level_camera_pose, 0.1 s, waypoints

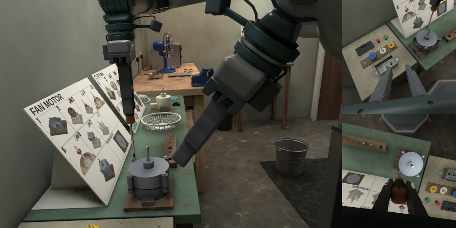R -117 173 624, 0 100 0, 4 0 -100, 32. L 18 173 358, -50 82 27, 47 0 88, 35. Base. Camera 403, -2 30 95, 100 5 0
R471543406500600500504500400032 L504543339450582527547500588035 B500500500

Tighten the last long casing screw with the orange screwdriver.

R471544406500600500442500418022 L504543339450582528547499588035 B499501500
